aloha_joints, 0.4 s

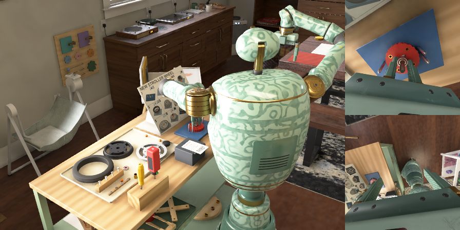R joints 141 55 -108 101 -110 133 -135, 408 -300 449, 0 0 -100, -74 -67 0, 110. L joints 86 18 -110 68 112 -78 79, 538 123 48, 1 1 -100, 8 -100 -1, 27. Torso joints 387. Base. Camera -1166 571 1050, 87 -16 -47, -20 -98 -3
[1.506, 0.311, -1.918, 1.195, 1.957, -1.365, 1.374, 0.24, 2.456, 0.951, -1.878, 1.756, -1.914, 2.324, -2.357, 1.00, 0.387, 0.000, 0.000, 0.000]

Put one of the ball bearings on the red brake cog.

[1.498, 0.308, -1.917, 1.186, 1.951, -1.360, 1.369, 0.00, 2.456, 0.951, -1.878, 1.755, -1.914, 2.324, -2.358, 1.00, 0.387, 0.000, 0.000, 0.000]
